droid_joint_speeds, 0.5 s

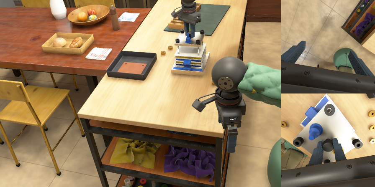R joints 131 47 -121 111 -64 82 14, 699 -227 186, 0 0 -100, 65 -76 0, 25. L joints 142 69 -126 98 108 -100 25, 692 559 261, 0 0 -100, 0 -100 0, 110. Torso joints 460. Base. Camera 859 1207 927, 8 -80 -60, -99 0 -13

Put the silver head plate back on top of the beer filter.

[-0.02, 0.01, -0.01, 0.02, -0.02, -0.02, 0.01, 1.00, 0.00, 0.00, 0.00, 0.00, 0.00, 0.00, 0.00, 0.00, 0.000, 0.000, 0.000, 0.000]
